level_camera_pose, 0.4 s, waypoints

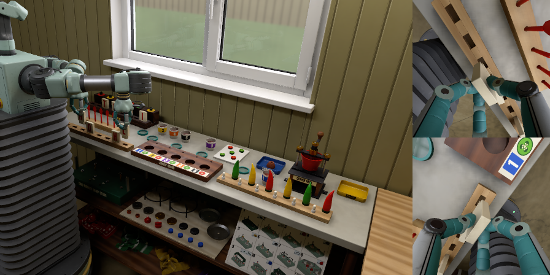R -355 688 1546, 0 100 0, -49 0 -87, 7, tips 0 -16 145, 5 7 143, -5 7 142. L -618 688 1691, 0 100 0, 49 0 87, 6, tips 0 16 146, 4 -7 144, -6 -7 143. Base. Camera 809, 3 42 91, 100 -7 0
R411672637500600500451500413007t500500500i500500500m500500500 L346672673500600500549500587006t500500500i500500500m500500500 B500500500

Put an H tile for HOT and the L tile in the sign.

R408661659500600500450500413033t500532478i470478468m530478469 L345649676500600501549499587035t500467477i468523465m531521468
